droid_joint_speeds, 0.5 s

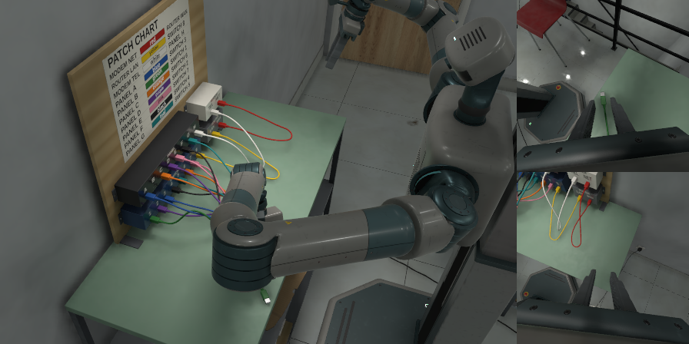R joints 100 83 -69 127 -79 98 -150, 453 -436 270, 29 8 -95, 26 -97 0, 34. L joints 107 45 -120 125 -79 90 26, 420 304 69, -27 32 -91, 75 66 0, 36. Torso joints 632. Base. Camera 210 978 1054, 24 -70 -67, -94 -34 2

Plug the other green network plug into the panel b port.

[0.00, 0.00, 0.00, 0.00, 0.00, 0.00, 0.00, 0.74, -0.01, 0.00, 0.00, 0.00, -0.01, -0.01, 0.00, 0.72, 0.000, 0.000, 0.000, 0.000]
